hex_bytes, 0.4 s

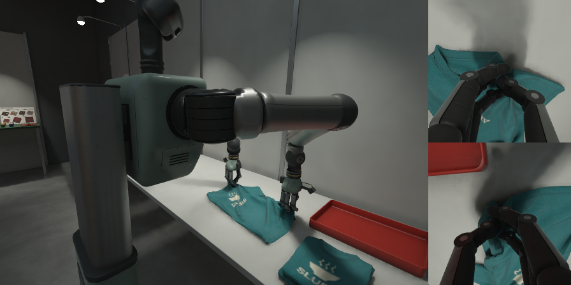R 342 472 819, 2 100 2, -74 3 -67, 1, tips 0 -7 145, 23 -9 141, 0 12 148, -23 -1 145. L 117 484 1105, 3 100 1, 89 -3 45, 0, tips 0 4 143, 23 6 142, 0 -12 150, -23 7 142. Base. Camera 533, 0 22 98, 100 -1 0

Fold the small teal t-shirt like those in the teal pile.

7FA7BC63E84F7EE801FFF80080080080080080080080080080080080084E81F6B879C81E78FFFA800800800800800800800800800800800800800800800
